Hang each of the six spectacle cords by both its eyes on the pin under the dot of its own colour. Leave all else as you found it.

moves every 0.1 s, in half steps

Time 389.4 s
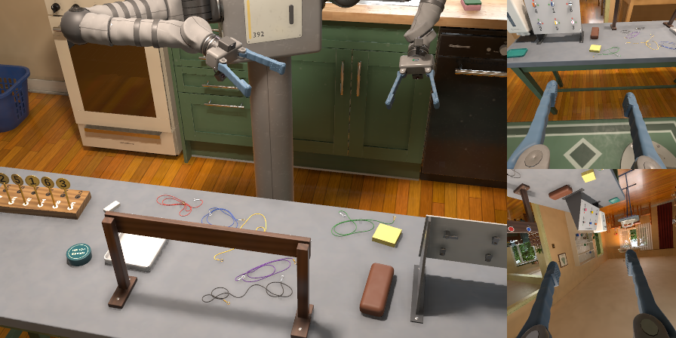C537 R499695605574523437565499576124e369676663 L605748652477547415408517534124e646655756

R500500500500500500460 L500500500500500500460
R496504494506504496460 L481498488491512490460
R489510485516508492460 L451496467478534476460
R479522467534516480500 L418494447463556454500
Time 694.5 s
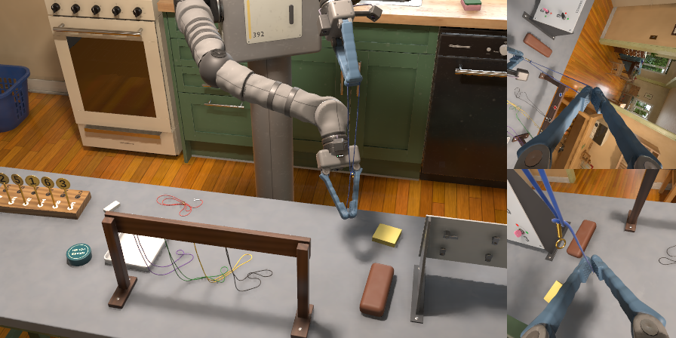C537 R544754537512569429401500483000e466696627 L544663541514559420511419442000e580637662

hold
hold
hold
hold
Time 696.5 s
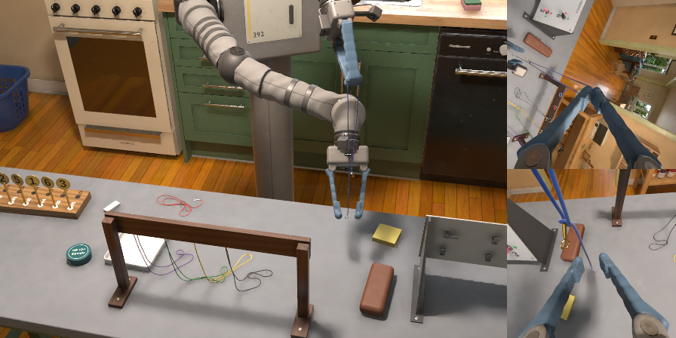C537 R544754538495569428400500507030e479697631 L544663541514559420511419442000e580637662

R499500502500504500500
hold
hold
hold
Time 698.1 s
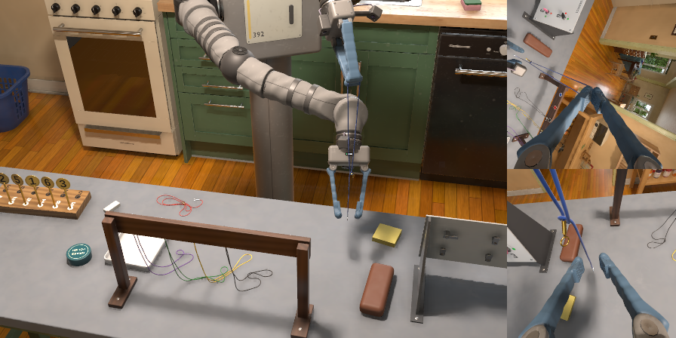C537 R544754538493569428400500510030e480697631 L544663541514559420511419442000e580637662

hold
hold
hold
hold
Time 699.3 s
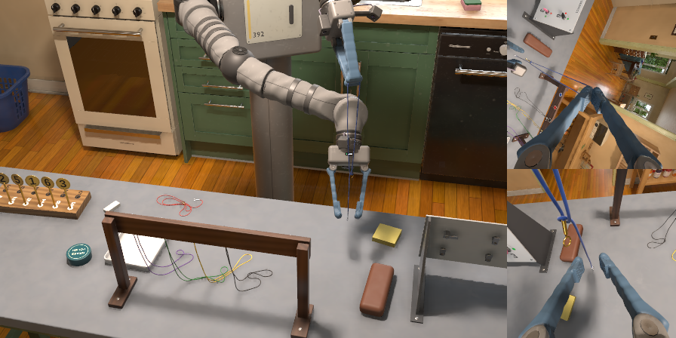C537 R544754538493569428400500510030e480697631 L544663541514559420511419442000e580637662

hold
hold
hold
hold
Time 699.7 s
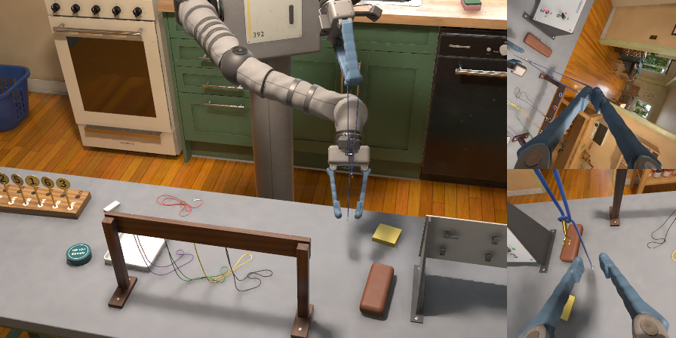C537 R544754538493569428400500510030e480697631 L544663541514559420511419442000e580637662

hold
hold
hold
hold
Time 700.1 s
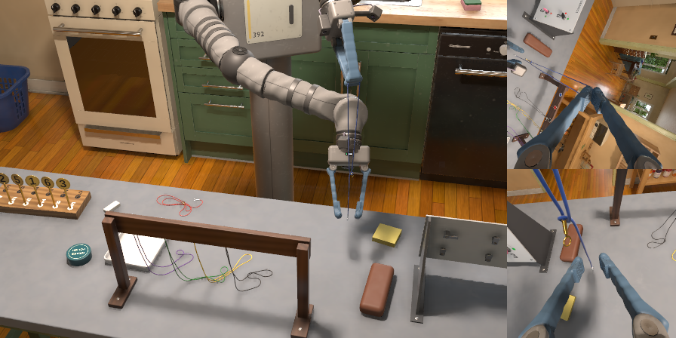C537 R544754538493569428400500510030e480697631 L544663541514559420511419442000e580637662

hold
hold
hold
hold
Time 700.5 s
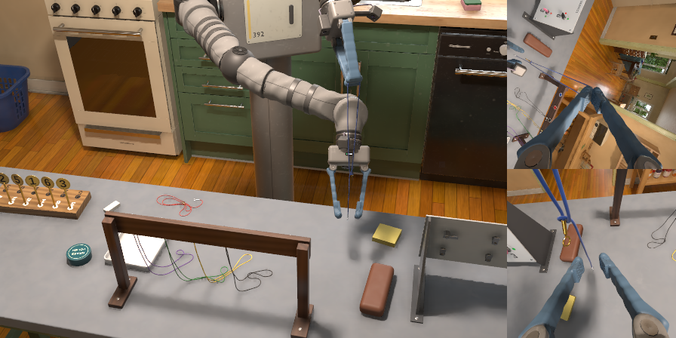C537 R544754538493569428400500510030e480697631 L544663541514559420511419442000e580637662

hold
hold
hold
hold
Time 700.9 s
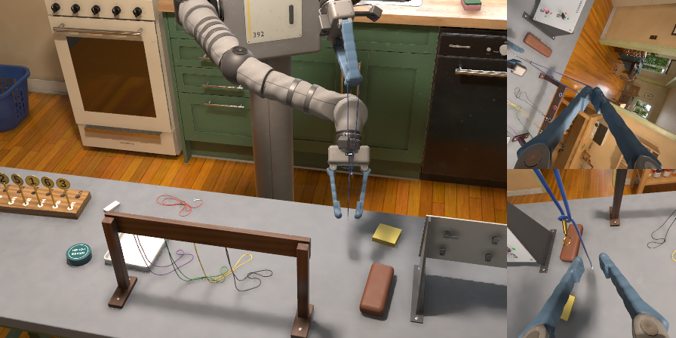C537 R544754538493569428400500510030e480697631 L544663541514559420511419442000e580637662

hold
hold
hold
hold
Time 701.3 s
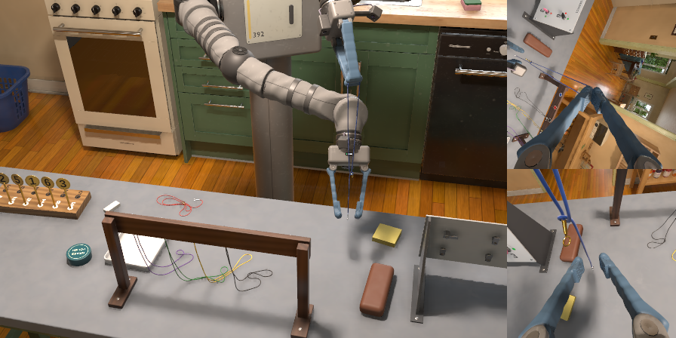C537 R544754538493569428400500510030e480697631 L544663541514559420511419442000e580637662

hold
hold
hold
hold
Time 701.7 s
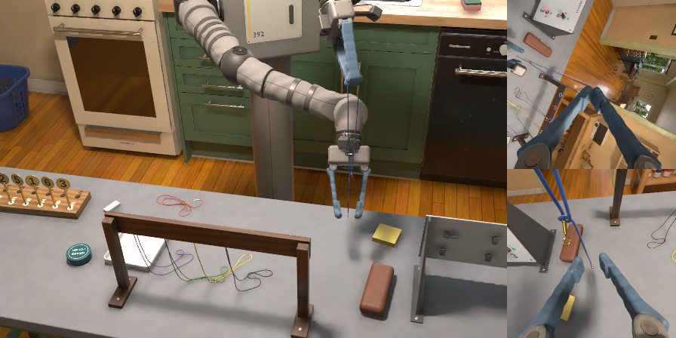C537 R544754538493569428400500510030e480697631 L544663541514559420511419442000e580637662

hold
hold
hold
hold
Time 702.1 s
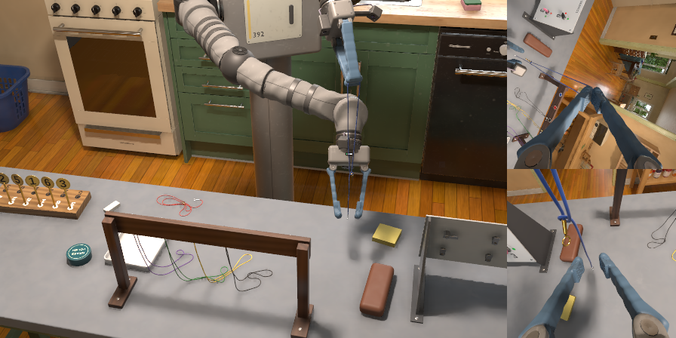C537 R544754538493569428400500510030e480697631 L544663541514559420511419442000e580637662

hold
R500500500500490500500
R501500498500478500500e454490481
R501500498500458500500e417486470
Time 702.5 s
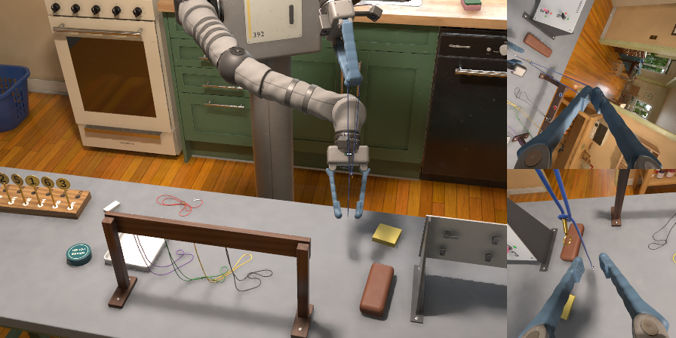C537 R544754538496569428400500506030e477696630 L544663541514559420511419442000e580637662

R504500500500440500500
R504500502500426500500
R506500502502416501500
R505500504503414499500
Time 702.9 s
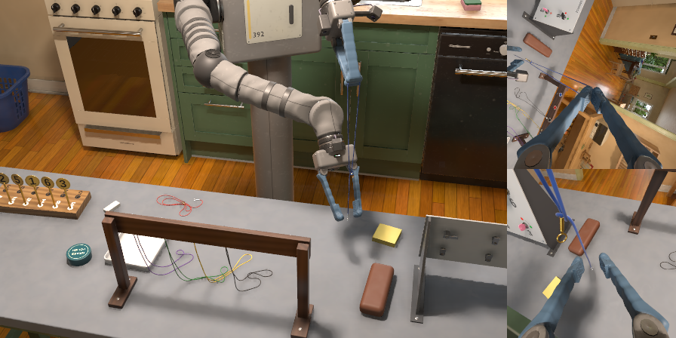C537 R544754538521570431405499470030e460695625 L544663541514558420511419443000e580637662

R505498504501414498500
R505496504499416497500
R504496502499420497500
R504496500500432496500
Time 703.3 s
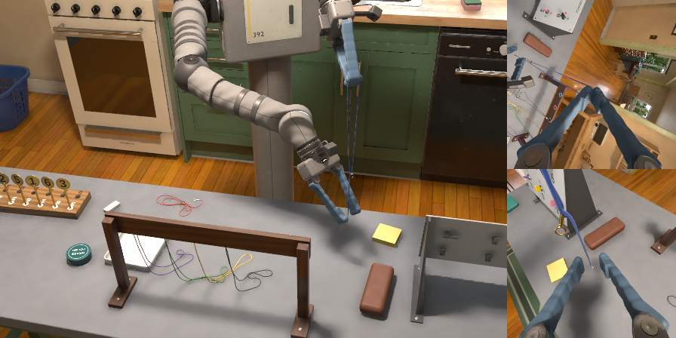C537 R545755539549571449429499430030e448698624 L544663541514558420511419443000e580637662

R503496499500448496500
R504498502497466497500
hold
hold
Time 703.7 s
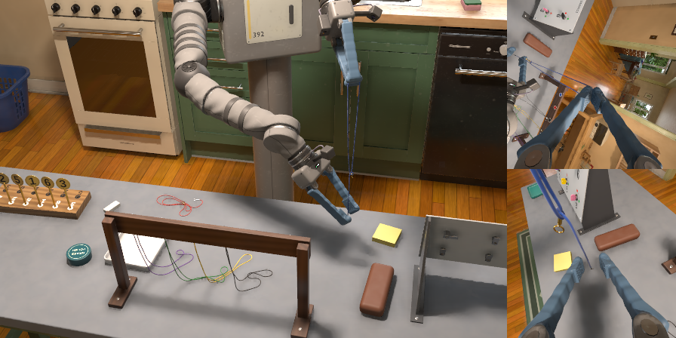C537 R545754539561569462447500415030e448702625 L544663541514559420511419442000e580637662

R500500500500498500500
hold
hold
hold
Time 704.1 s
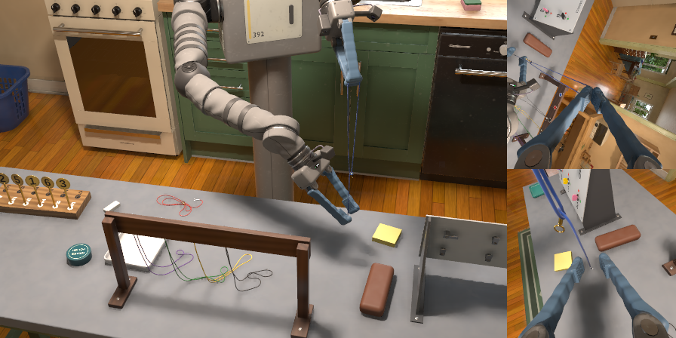C537 R545754539561569462448500415030e449703625 L544663541514559420511419442000e580637662

hold
hold
hold
R500500500500500500486
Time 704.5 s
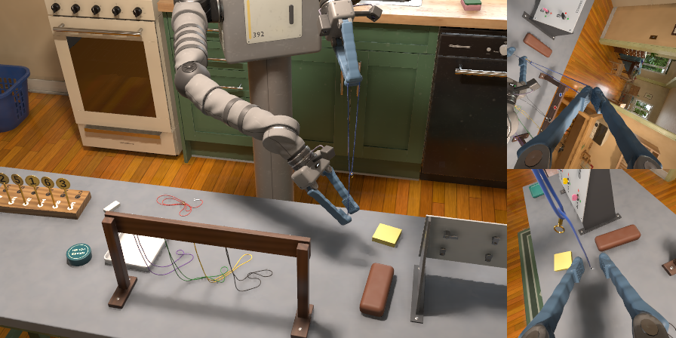C537 R545754539561569462448500415030e449703625 L544663541514559420511419442000e580637662

hold
hold
hold
R499500502
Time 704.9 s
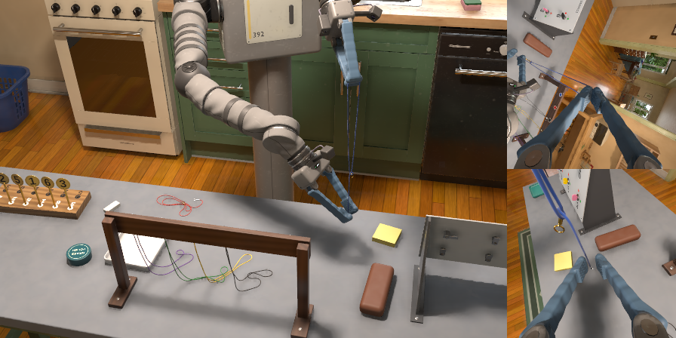C537 R545754539561569462448500415016e449703625 L544663541514559420511419442000e580637662

R501500503
R501500503500500500484
hold
hold
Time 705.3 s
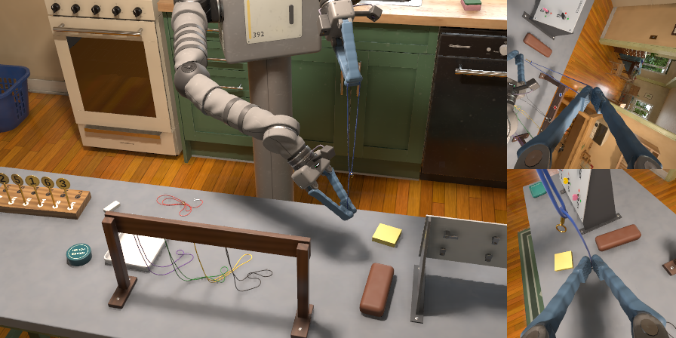C537 R545754539561569462448500415002e448703625 L544663541514559420511419442000e580637662

hold
hold
hold
hold
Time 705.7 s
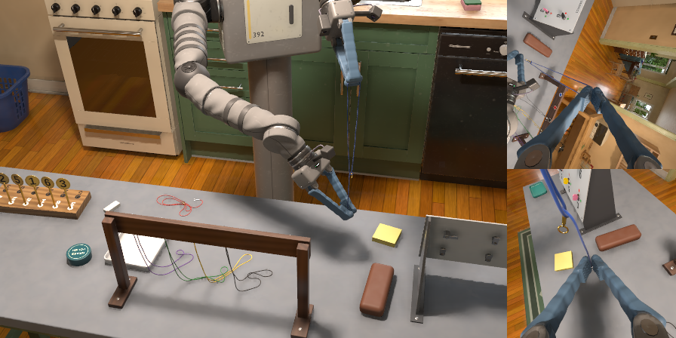C537 R545754539561569462448500415001e448703625 L544663541514559420511419442000e580637662

hold
R492496499490494504500 L499502497
R481492499477486510500 L500506496503500499500
R465486496456474519500e439488496 L497514492504500500500
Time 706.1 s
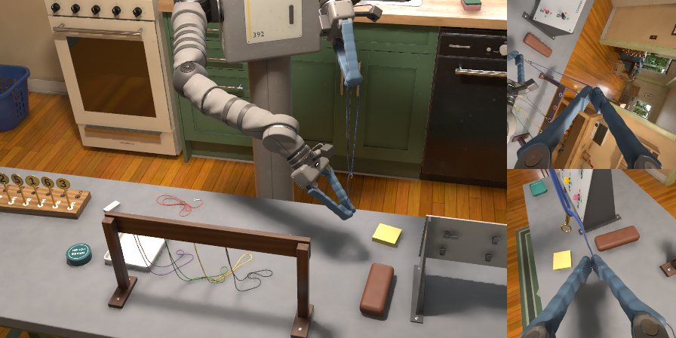C537 R544754539561569460450495414001e446702625 L544664540514559420511419442000e579637662

R452480495437464528500 L496520490506500500500
R440476495421456539500 L496526488506500502500
R434472497413452549500 L497528486506500502500
R431472495410452556500 L497528486506500502500
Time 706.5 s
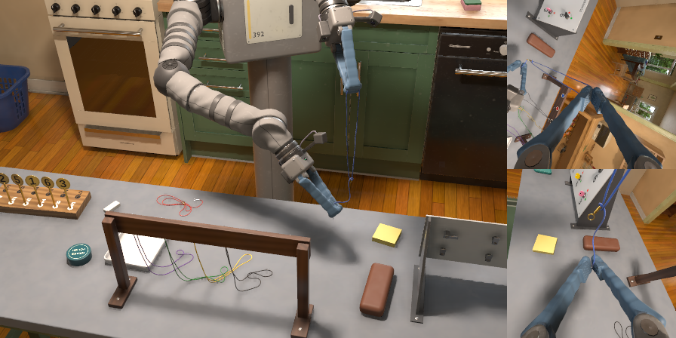C537 R537751538559563449470459414001e433700625 L543667539514561422511421440000e577640660

R431470493412456561500 L497532486506500500500
R435470489414460566500 L503536486506500500500
R441470485417464572500 L507542488508500501500
R446472480419468577500 L513550488508500501500
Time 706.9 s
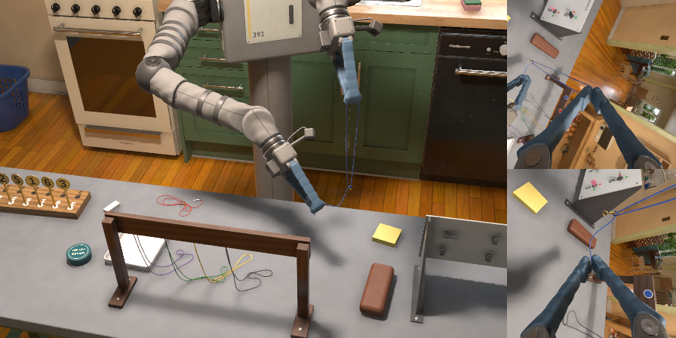C537 R525745537552552432517416448001e422698626 L544673536514564425512424437000e576644657

R448472474422472580500 L515552489508500501500e500520489
R449472472426474584500 L517554490508500501500
R449472472429478590500 L519554491508500501500
R449474472433482594500e503464497 L519554491508500501500
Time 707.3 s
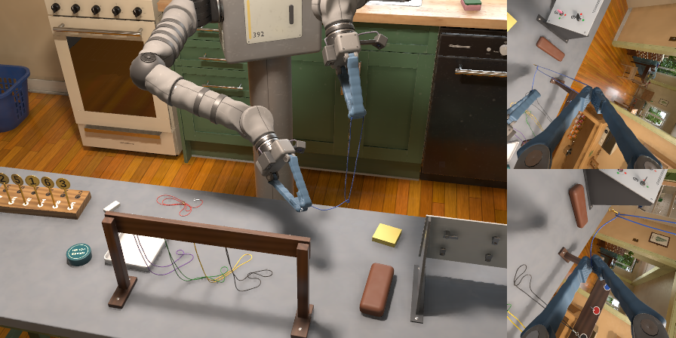C537 R516741533541542419562422491001e419695627 L546682534513568428512427433000e576647655

R449474472436484599500e513458495 L520556489508500501500
R454474466441488601500 L520556489508500501500
R457478457446492605500 L517556490508500501500
R466484441452496608500 L517554490508500501500
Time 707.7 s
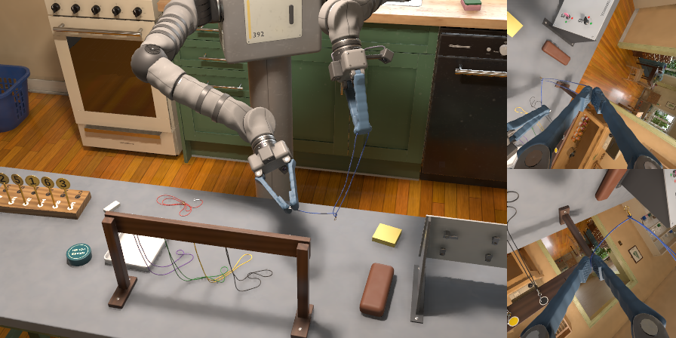C537 R508737527527531409593469517001e422688626 L549691533512571431513430430000e576652653

R473490428457500610500 L516550492507500503500
R480492418464502604500 L514540493
R484492418471504592500 L510530496504500502500
R485494425480504570500e580516494
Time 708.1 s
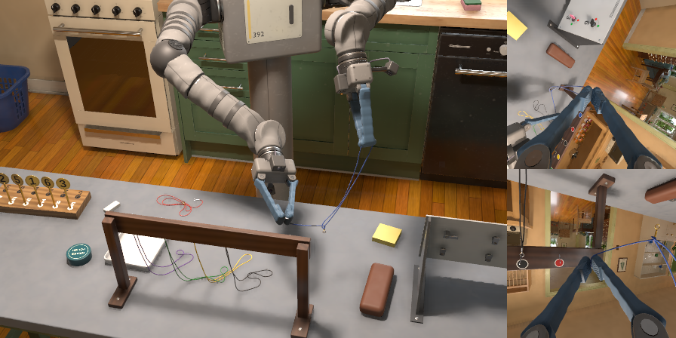C537 R505736515512521403594530518001e437685624 L552698532512574434513433427000e577657651

R487498436488504545500 L503508499
R487500452495502524500
R492502467
R497500481499500502500
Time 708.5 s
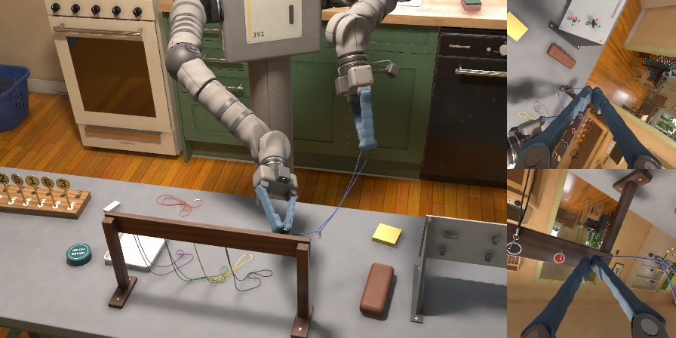C537 R503735506506518402586549515001e445688623 L552699531512574434513433427000e577657651

R497502492
hold
hold
hold
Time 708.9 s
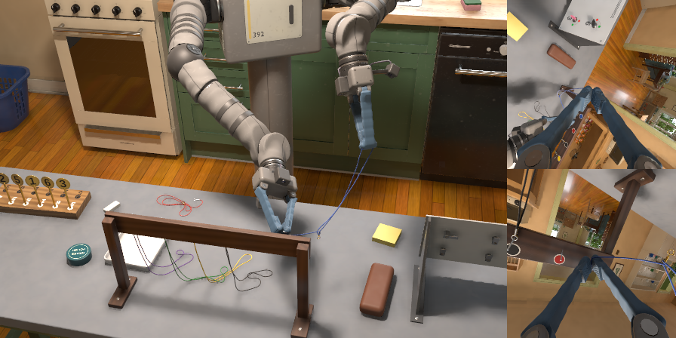C537 R502735505506518402586549514001e445689623 L552699531512574434513433427000e577657651

hold
hold
hold
hold
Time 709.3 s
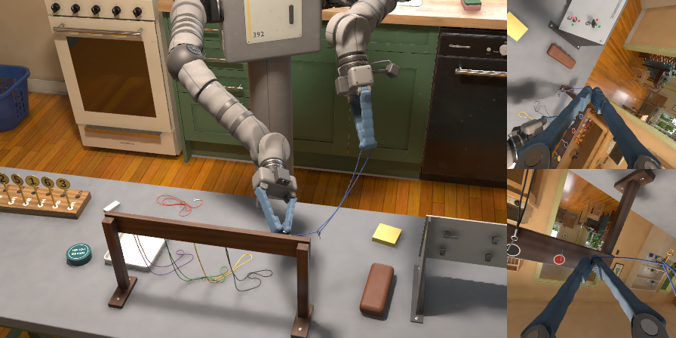C537 R502735505506518402586549514001e445689623 L552699531512574434513433427000e577657651

hold
hold
hold
hold
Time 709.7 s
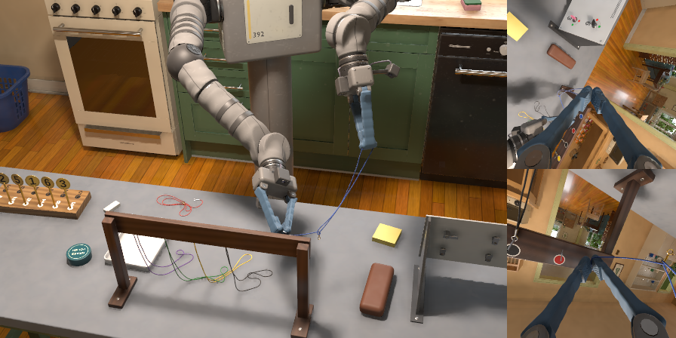C537 R502735505506518402586549514001e445689623 L552699531512574434513433427000e577657651

hold
hold
hold
hold
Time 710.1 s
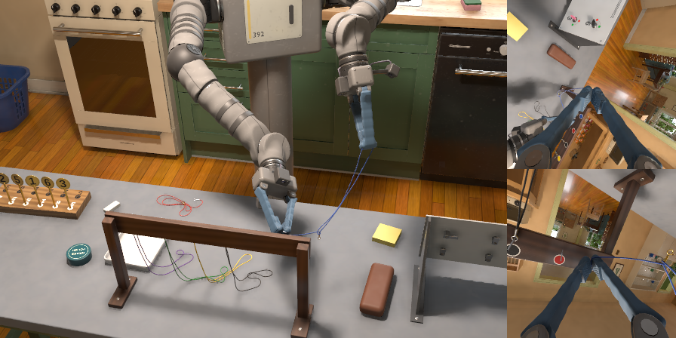C537 R502735505506518402586549514001e445689623 L552699531512574434513433427000e577657651

hold
hold
hold
hold
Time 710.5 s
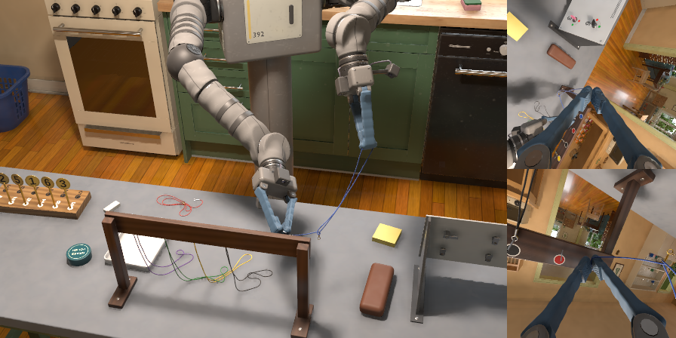C537 R502735505506518402586549514001e445689623 L552699531512574434513433427000e577657651

hold
hold
hold
hold
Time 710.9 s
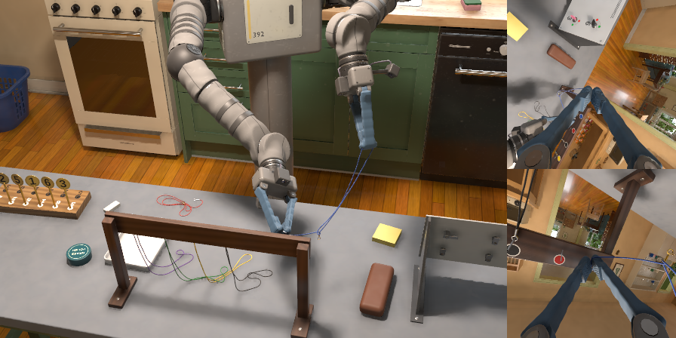C537 R502735505506518402586549514001e445689623 L552699531512574434513433427000e577657651

hold
hold
hold
hold
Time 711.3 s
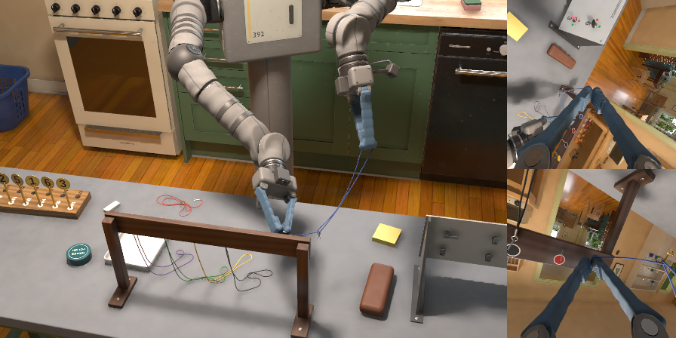C537 R502735505506518402586549514001e445689623 L552699531512574434513433427000e577657651

hold
hold
hold
hold
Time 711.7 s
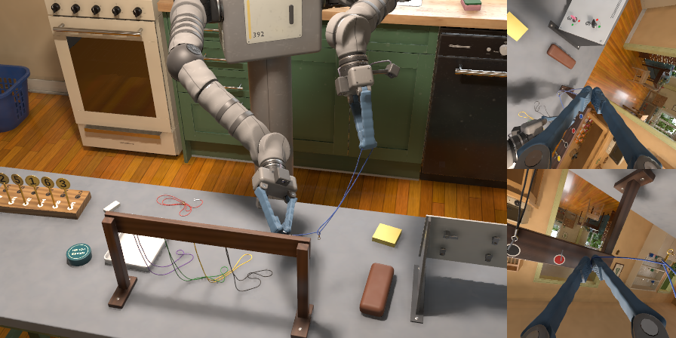C537 R502735505506518402586549514001e445689623 L552699531512574434513433427000e577657651

hold
hold
hold
hold
hold
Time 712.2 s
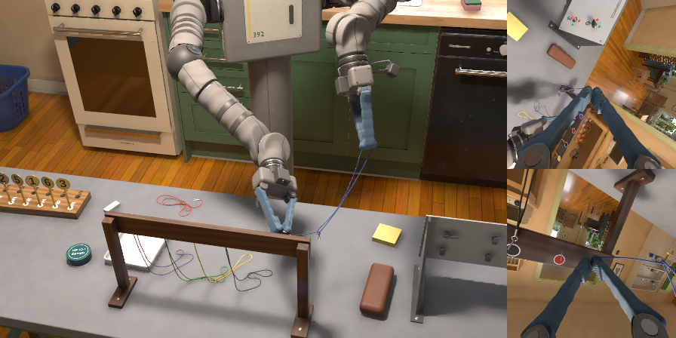C537 R502735505506518402586549514001e445689623 L552699531512574434513433427000e577657651

hold
hold
hold
hold
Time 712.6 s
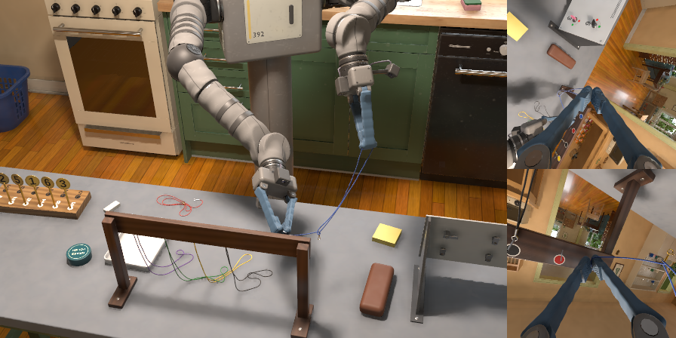C537 R502735505506518402586549514001e445689623 L552699531512574434513433427000e577657651

R505502504 L493498497498502499500
R508506507499498502500 L485494494496504498500
R516512513501496503500 L471488490492508499500
R522516520500494504500 L460482486490512498500
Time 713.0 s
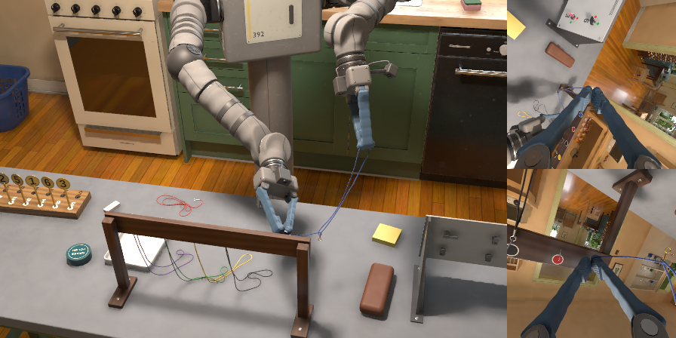C537 R503736506507518402586550515001e445689623 L550698531511573433512432428000e576657651

R529518525502492505500 L450478484487514499500e487492501
R532520528502492505500 L445476482486516498500
R532520528502492505500 L443476481484516498500
R534522529501492507500 L443474481483516499500
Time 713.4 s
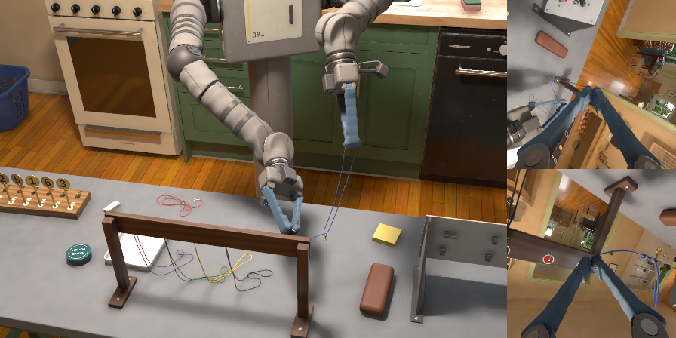C537 R508739510511519402583552519001e446689623 L542694528506568427505426433000e574657651

R534522529501490507500 L443474481483518499500
R532522528501490507500e498510499 L443474481485518500500
R532520528502490505500e493518501 L446476480485516500500
R529518525500492504500e493520501 L447478481485514500500
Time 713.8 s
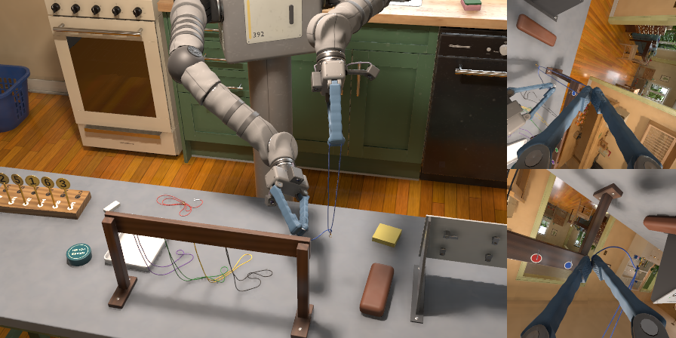C537 R513743515515521403580555524001e446691623 L533690525498561421499421439000e571657651

R524514521501494503500 L457482484487512501500
R517512516499494502500 L468486489491510501500
hold
R505504504 L493496497
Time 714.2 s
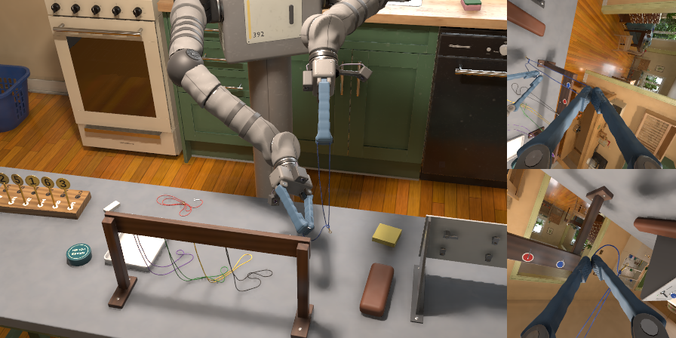C537 R517745518518521404579556526001e445693624 L527688523494557418496418444000e569658650

L498498499497502501500
hold
L500500500
hold
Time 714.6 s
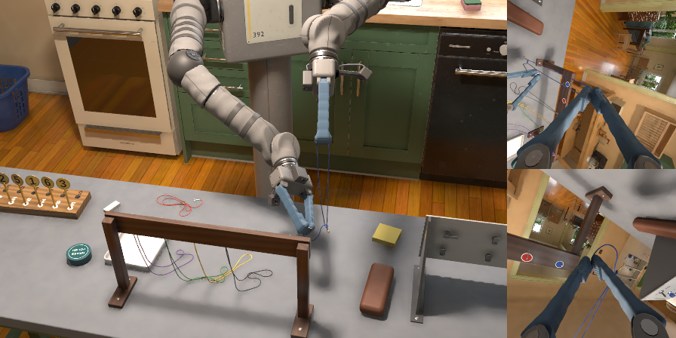C537 R517745518518521404578556527001e445693624 L526687522493556417495417445000e570658650

hold
hold
hold
hold
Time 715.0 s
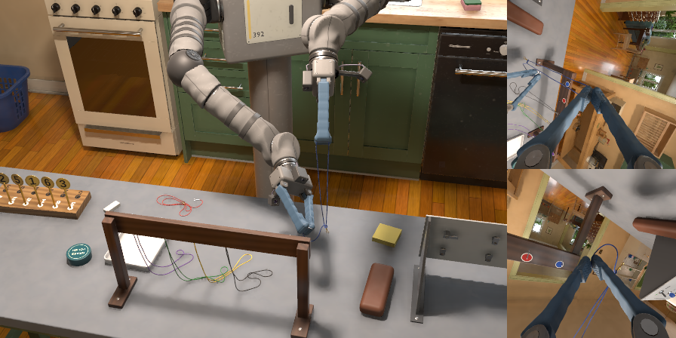C537 R517745518518521404578556527001e445693624 L526688522493556417495417445000e570658650

hold
hold
hold
hold
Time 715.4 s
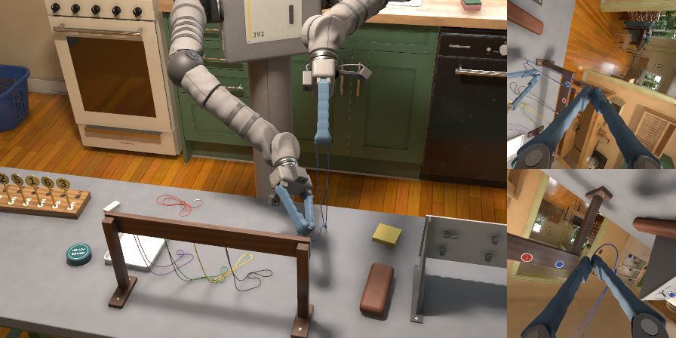C537 R517745518518521404578556527001e445693624 L526688522493556417495417445000e570658650

hold
hold
hold
hold
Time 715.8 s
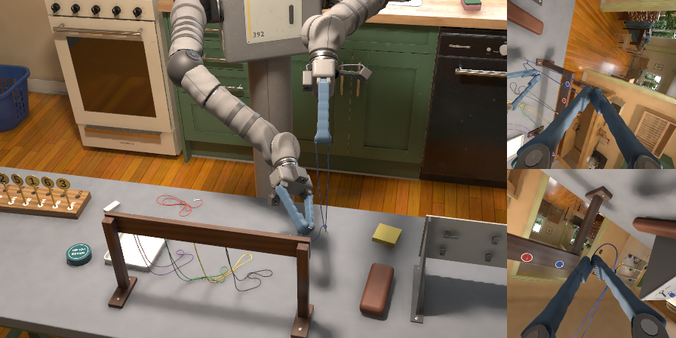C537 R517745518518521404578556527001e445693624 L526688522493556417495417445000e570658650

hold
R499492502501502498500 L500506500500502500500
R497482501501502492500 L502512501500506500500
R497464501502502486500 L503522503500512500500
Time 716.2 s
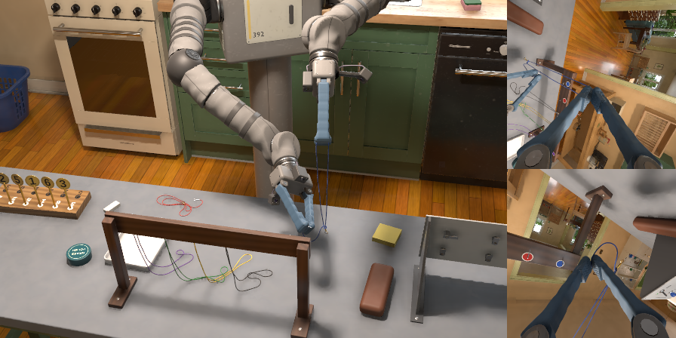C537 R517744518518521404579555526001e445692624 L526688522492556417495417445000e571658650

R495450502503500477500 L503530503498518499500
R495438502504500474500 L505536504497522501500
R494432504504500469500 L505540504497524501500
R495428502505500467500 L505544504497526501500e548528500
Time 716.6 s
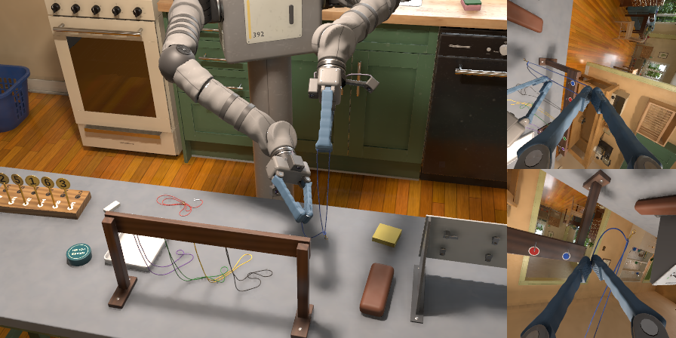C537 R516737518520520404585545527001e439688623 L527693523485555418490416446000e578662650

R493426501505500467500 L505544504497526501500
R494426504505500467500 L505544504497526501500
R492426503505500467500 L507544505497526501500
R494428504505500467500 L504542506497526501500
